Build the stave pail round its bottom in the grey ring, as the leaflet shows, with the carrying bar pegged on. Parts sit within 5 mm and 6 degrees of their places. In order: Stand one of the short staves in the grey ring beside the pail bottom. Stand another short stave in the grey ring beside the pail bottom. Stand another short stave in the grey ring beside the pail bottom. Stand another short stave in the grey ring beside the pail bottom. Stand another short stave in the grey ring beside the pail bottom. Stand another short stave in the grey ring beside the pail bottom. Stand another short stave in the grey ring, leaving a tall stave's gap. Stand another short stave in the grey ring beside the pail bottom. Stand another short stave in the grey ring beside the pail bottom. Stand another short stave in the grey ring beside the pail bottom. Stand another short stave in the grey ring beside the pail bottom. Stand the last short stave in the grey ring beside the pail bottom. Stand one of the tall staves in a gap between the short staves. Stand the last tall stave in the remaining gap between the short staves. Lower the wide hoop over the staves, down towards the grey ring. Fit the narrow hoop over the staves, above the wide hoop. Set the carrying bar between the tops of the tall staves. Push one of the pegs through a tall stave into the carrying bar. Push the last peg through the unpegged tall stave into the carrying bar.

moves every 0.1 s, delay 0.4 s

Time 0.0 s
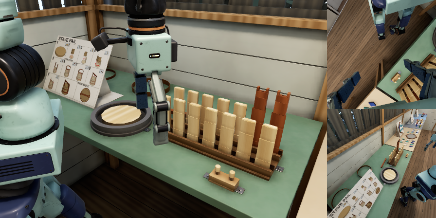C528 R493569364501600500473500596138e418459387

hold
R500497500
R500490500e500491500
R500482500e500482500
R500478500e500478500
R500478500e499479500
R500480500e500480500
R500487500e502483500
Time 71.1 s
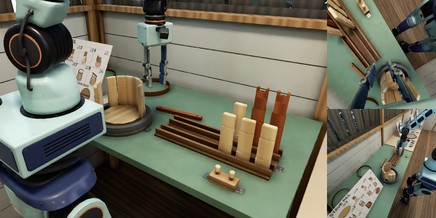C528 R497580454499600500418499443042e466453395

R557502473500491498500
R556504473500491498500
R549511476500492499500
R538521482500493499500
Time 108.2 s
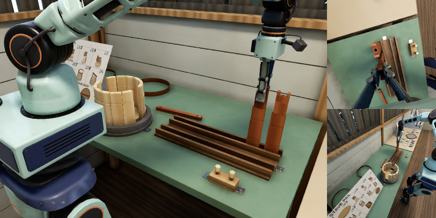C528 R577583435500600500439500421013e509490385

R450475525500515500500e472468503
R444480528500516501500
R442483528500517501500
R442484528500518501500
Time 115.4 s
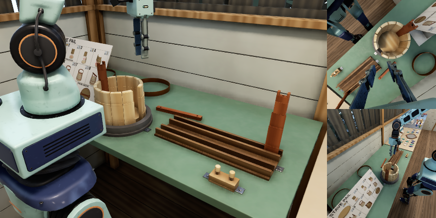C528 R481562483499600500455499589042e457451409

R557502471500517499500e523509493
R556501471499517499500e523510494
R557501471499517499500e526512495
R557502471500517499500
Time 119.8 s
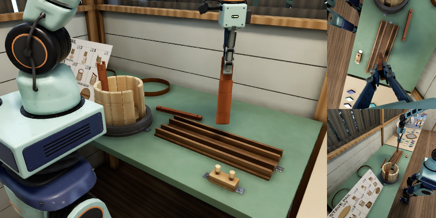C528 R546565444501600500502500600013e481461398

R443502524501476501500e478491502
R443502524501477501500
R443503523500477501500
R444503524500477501500
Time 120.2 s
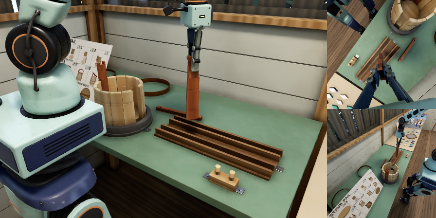C528 R525566454501600499471501596013e469454401

R446504523500479501500
R453505522500483501500
R463506520500490501500
R476505514500495501500
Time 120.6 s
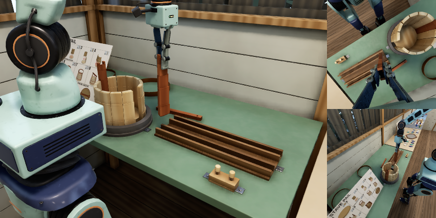C528 R497568466501600500435501576013e459451403

R490502507
hold
R501500500
hold
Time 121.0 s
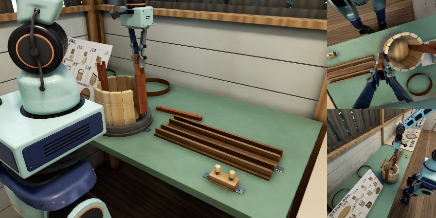C528 R478570475501600499421501561013e455450407

hold
R497509503501500500500
R493518507e516506507
R493516507
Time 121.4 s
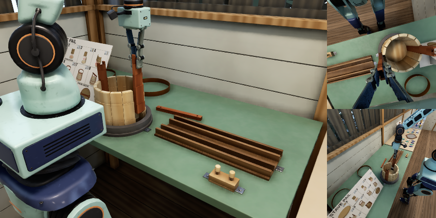C528 R477570476500600500420500560013e456450408

R495510505
R497509502
R500511500
R501512499
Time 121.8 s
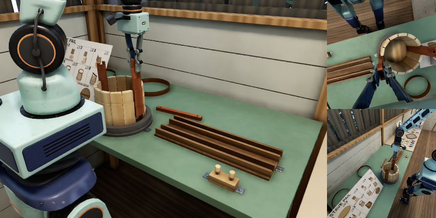C528 R475575478500600500420500560013e459452409

R501512499
R500512500
R499512501
R499510500
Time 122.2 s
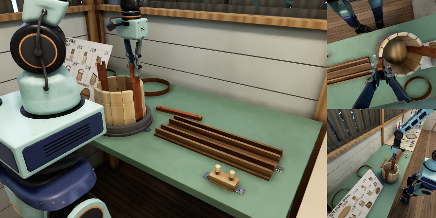C528 R475580479500600500420500560013e463453412

R499507500
hold
hold
R500503500500501500513
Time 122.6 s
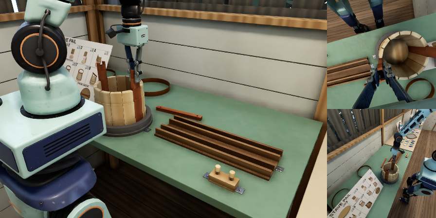C528 R475585479500600500420500560013e466455415

hold
hold
hold
R500497500
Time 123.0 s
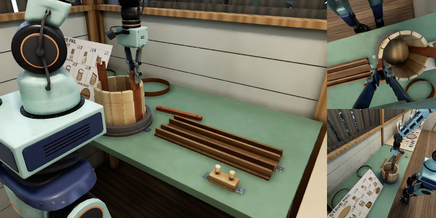C528 R474586479500600500420500560013e467456415

R501484500
R501469500
R501458500
R501457504500501500500
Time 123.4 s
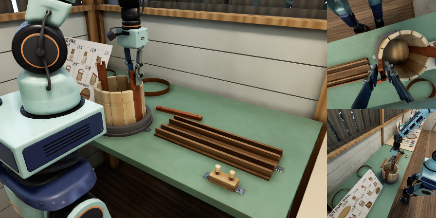C528 R474587479500600500421500561026e467456416

R501467514500506500500e492496495
R501482526499512501500
R502504540499518501500
R502522550500522501500
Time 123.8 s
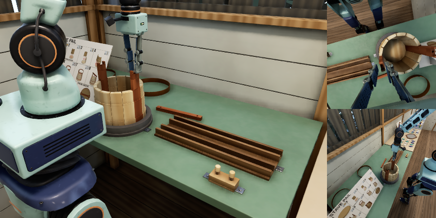C528 R475573479501600501421500561026e459452410

R501532554500524500500
R501535552500524500500
R501537552501523499500
R502538551501523499500
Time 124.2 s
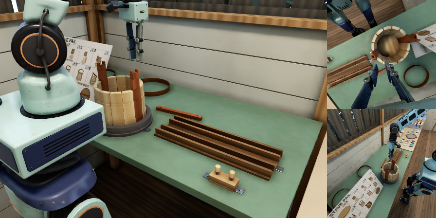C528 R475567489500600500432500573026e462454414

R501540549501523499500e506539546
R501542549501522499500
R502542549502522499500
R502541549502522499500
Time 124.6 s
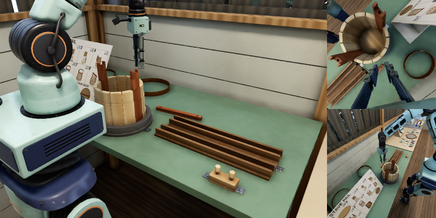C528 R476583515499600499465501594026e473468437

R502542548501522500500
R502542546501521500500
R502538537502517499500
R501531526502511499500
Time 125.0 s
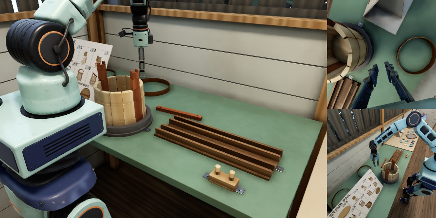C528 R477601536499600499498501600026e474486457

R501518513502506499500
hold
hold
hold
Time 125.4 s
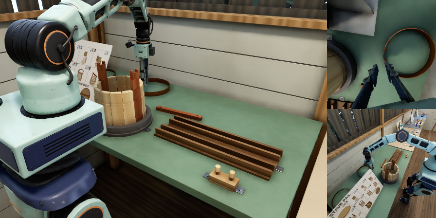C528 R478616552499600498523502597026e469510473

R501500501
hold
R499505500
R496515499
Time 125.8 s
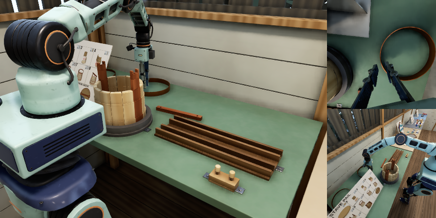C528 R478620555499600500528500596026e467516476

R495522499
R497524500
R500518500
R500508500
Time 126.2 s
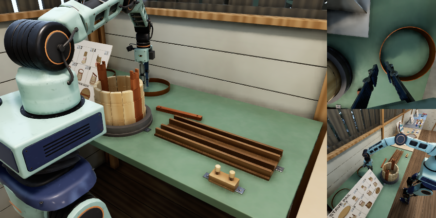C528 R478622555499600500528500596026e467516476

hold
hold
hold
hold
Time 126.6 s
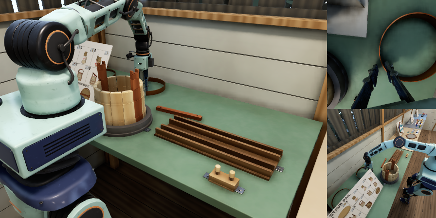C528 R477630555500600500528500596026e467521477

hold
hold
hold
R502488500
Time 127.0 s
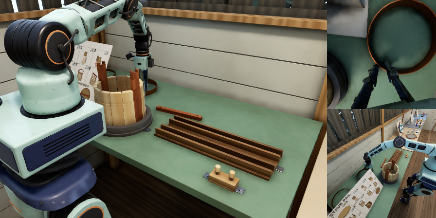C528 R477630555499600500528500596026e467521477

R501476500e503485496
R496472502e501484496
R490477503
R482488506
R479495507
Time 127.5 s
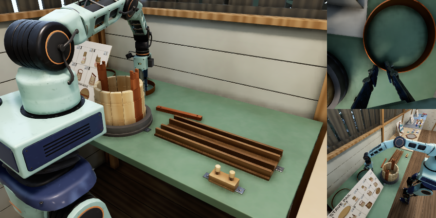C528 R477629555499600500528500596026e467520477

R486500504
hold
R500500500
hold
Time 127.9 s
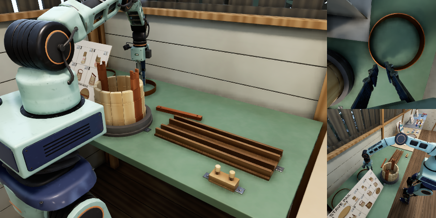C528 R473619557500600500528500596026e465515476

R500500501500498500500
R505500501500489500500
R510500501500478500500
R516500501500468500500
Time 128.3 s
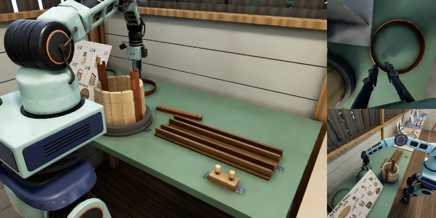C528 R470619558500600500528500596026e463515477

R518500501500461500500
R520500501500458500500
R519500501500458501500
R516500501500465501500
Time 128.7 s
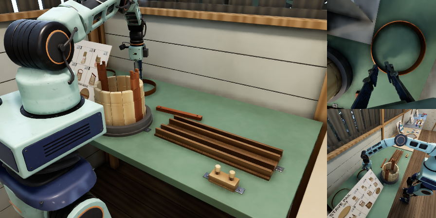C528 R472619558500600500511500599026e464516477

R511501501500475500500
R506500501500486499500
hold
R501500500
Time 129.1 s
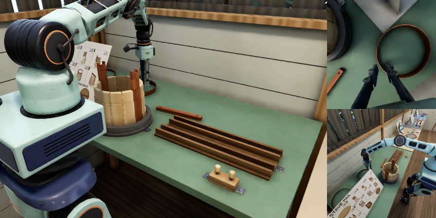C528 R479619558500600500460500592026e469521476

hold
R500500500
hold
R500506500
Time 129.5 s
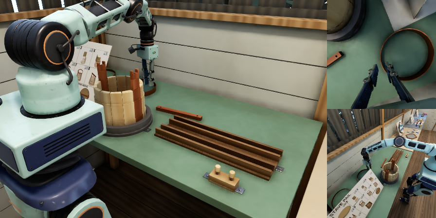C528 R483619558500600500433500574026e470523476

R500517500
R500525500
R499526500
R499518500
R500508500
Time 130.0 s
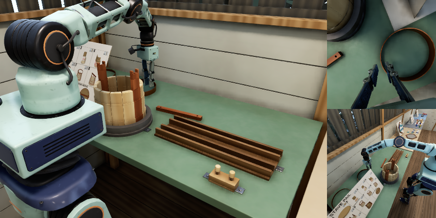C528 R483620558500600500433500575026e470523476

hold
R500500500
hold
R500500500500500500474
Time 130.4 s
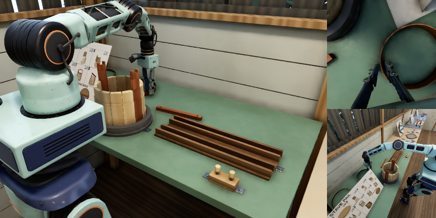C528 R483630558500600499433500575026e469530477

hold
hold
hold
hold
hold
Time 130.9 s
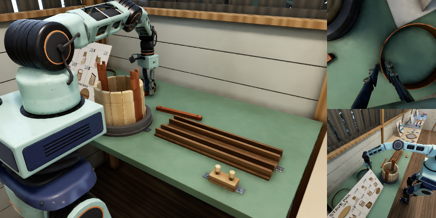C528 R483630558500600500433500575025e469530477

hold
hold
Re495496501
Re490494503
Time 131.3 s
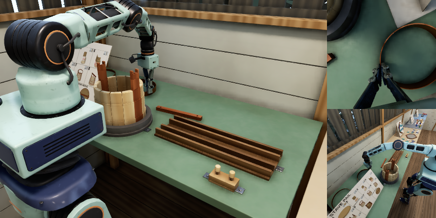C528 R483630558500600500434500575002e469530477

R500499500
R500486500e496487500
R500470500e498476497
R500457501e499471495
R501454500
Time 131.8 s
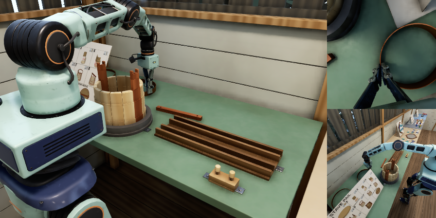C528 R483630558500600500434500575002e467529478

R502452500
R501452500
R500451500
R500452501
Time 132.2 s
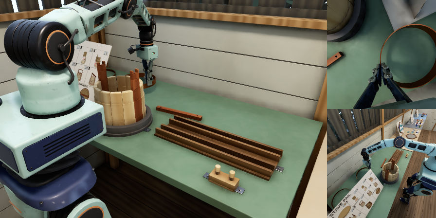C528 R483617558501600500433501574002e466521478

R500452501
R500452500
R500452500
R500452500
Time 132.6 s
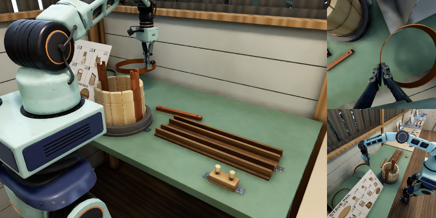C528 R483596558500600500433501575002e465510475

R499453497500502501500
R497455492501503500500
R493466482501507500500
R489480472501511500500
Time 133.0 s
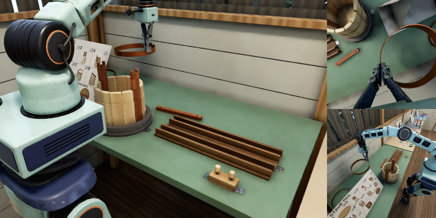C528 R483575558500600500433500574002e463503473

R486488466501513501500
R483492457500515501500e498450458
R479495448500519501500e493451453
R477497442501521501500
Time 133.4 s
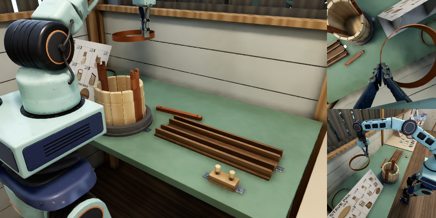C528 R481560554501600500438500578002e461493469

R476498441501521501500
R476499441500522501500
R476500441499522501500
R476501442500522501500
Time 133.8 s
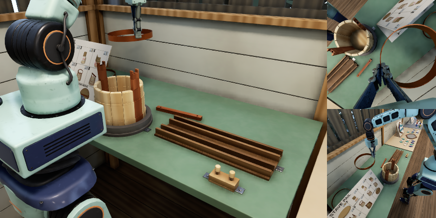C528 R473556533501600502462499593002e459470450

R476501442500521501500
R476502441500522501500
R476503441500522501500
R476507443500521501500
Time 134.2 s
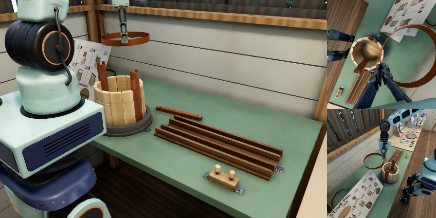C528 R463556511501600503491497600002e448454429

R478511448500519501500
R485518463500514500500
R491522479500507500500
R497516492500503501500
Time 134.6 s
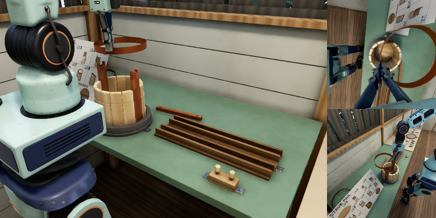C528 R451558483502600504529495596002e435447407

R499506498
R500500500500500500500
hold
hold
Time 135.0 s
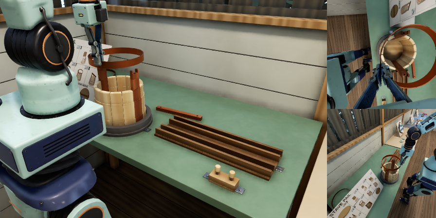C528 R445566469502600504545495589002e429446395

R499506501502500499500
R498514503503500499500
R498517503
R499516501
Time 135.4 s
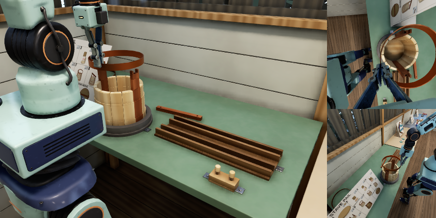C528 R445567469502600504546496589002e429446397

R499518500
R499521500
R500524500
R500524500
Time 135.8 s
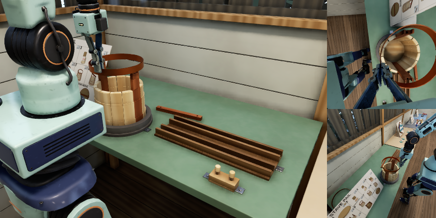C528 R444572470502600505546494589002e431446400

R499521499
R499517500
R500511500
R500507499
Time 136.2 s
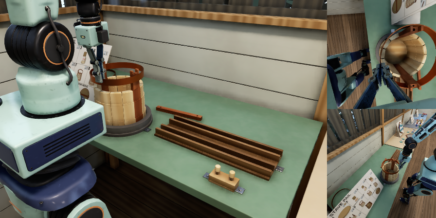C528 R444583470502600505546494589002e435447407

hold
R500500500
hold
hold
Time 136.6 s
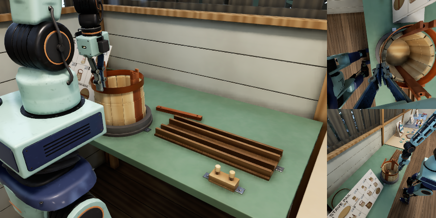C528 R444590470502600506546494589002e439449415

R500500500501500500520
hold
hold
hold
hold
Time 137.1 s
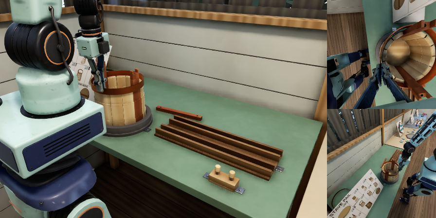C528 R444590470503600506546494589002e439449416

hold
R500498500500499500500
R501485504500495500500
R502471511499488499500
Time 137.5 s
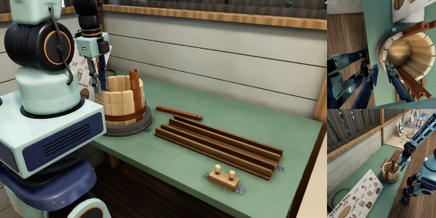C528 R444590470503600506546493589026e439449415

R503465523499474498500
R504468536498459498500
R505473544497452498500
R505477546497450498500
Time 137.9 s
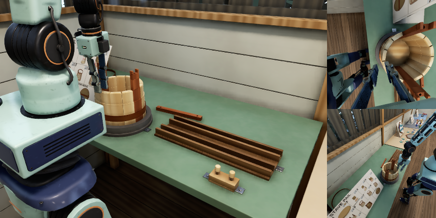C528 R444589470502600506544493589026e438448413

R505483545498449498500
R505488544499449499500
R505495545499449499500e525514532
R505500545499450498500e527518535
